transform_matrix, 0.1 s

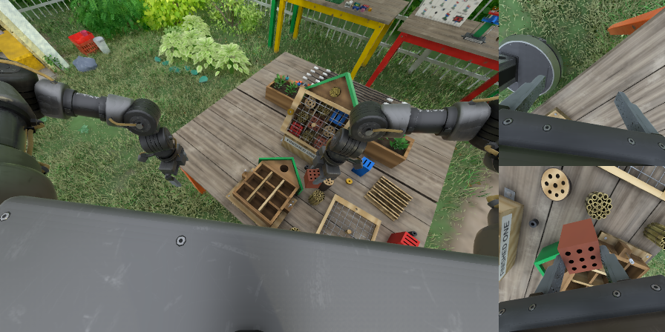R 433 -217 176, -2 11 -99, -100 -9 1, 54. L 391 325 160, 0 0 -100, 100 7 0, 110. Base. Camera 115 8 776, 48 6 -88, 12 -99 0
right matrix: 0.087 -0.996 -0.022 0.433 -0.990 -0.089 0.108 -0.217 -0.110 0.012 -0.994 0.176; gripper: 0.054
left matrix: -0.067 0.998 0.000 0.391 0.998 0.067 -0.005 0.325 -0.004 0.000 -1.000 0.160; gripper: 0.110
base: 0.000 0.000 0.000

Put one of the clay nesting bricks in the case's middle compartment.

right matrix: 0.253 -0.966 -0.049 0.420 -0.960 -0.257 0.109 -0.181 -0.118 0.020 -0.993 0.178; gripper: 0.044
left matrix: -0.067 0.998 0.000 0.390 0.998 0.067 -0.005 0.325 -0.005 0.000 -1.000 0.160
